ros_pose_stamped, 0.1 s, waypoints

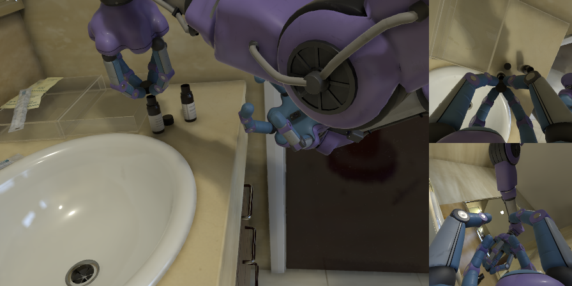R 519 38 909, 0 77 64, 69 -46 55, 60, tips 0 -40 179, 40 0 179, 0 40 179, -40 0 178. L 758 121 916, 23 -21 -95, 18 -95 25, 20, tips 0 22 176, 20 0 176, 0 -18 176, -20 0 176. Camera 202 471 1161, 62 -58 -53, -72 -68 -11
right_pose: {position: {x: 0.5192, y: 0.0376, z: 0.9086}, orientation: {x: -0.157, y: -0.392, z: -0.841, w: 0.340}}
right_gripper: {position: 0.0603}
right_thumb: {thumb_x: 0.0000, thumb_y: -0.0398, thumb_z: 0.1787}
right_index: {index_x: 0.0397, index_y: -0.0003, index_z: 0.1788}
right_middle: {middle_x: -0.0001, middle_y: 0.0402, middle_z: 0.1788}
right_ring: {ring_x: -0.0399, ring_y: 0.0000, ring_z: 0.1784}
left_pose: {position: {x: 0.7576, y: 0.1211, z: 0.9158}, orientation: {x: 0.982, y: 0.103, z: 0.105, w: 0.116}}
left_gripper: {position: 0.0198}
left_thumb: {thumb_x: 0.0000, thumb_y: 0.0216, thumb_z: 0.1762}
left_index: {index_x: 0.0196, index_y: 0.0002, index_z: 0.1764}
left_middle: {middle_x: -0.0005, middle_y: -0.0178, middle_z: 0.1757}
left_ring: {ring_x: -0.0197, ring_y: 0.0004, ring_z: 0.1759}

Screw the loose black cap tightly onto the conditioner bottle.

right_pose: {position: {x: 0.5184, y: 0.0374, z: 0.9081}, orientation: {x: -0.157, y: -0.393, z: -0.839, w: 0.341}}
right_gripper: {position: 0.0607}
right_thumb: {thumb_x: 0.0000, thumb_y: -0.0399, thumb_z: 0.1779}
right_index: {index_x: 0.0394, index_y: -0.0005, index_z: 0.1783}
right_middle: {middle_x: 0.0000, middle_y: 0.0400, middle_z: 0.1789}
right_ring: {ring_x: -0.0408, ring_y: 0.0001, ring_z: 0.1785}
left_pose: {position: {x: 0.7598, y: 0.1180, z: 0.9002}, orientation: {x: 0.983, y: 0.101, z: 0.101, w: 0.112}}
left_gripper: {position: 0.0049}
left_thumb: {thumb_x: 0.0000, thumb_y: 0.0158, thumb_z: 0.1734}
left_index: {index_x: 0.0072, index_y: 0.0004, index_z: 0.1700}
left_middle: {middle_x: -0.0002, middle_y: -0.0071, middle_z: 0.1701}
left_ring: {ring_x: -0.0079, ring_y: 0.0004, ring_z: 0.1699}
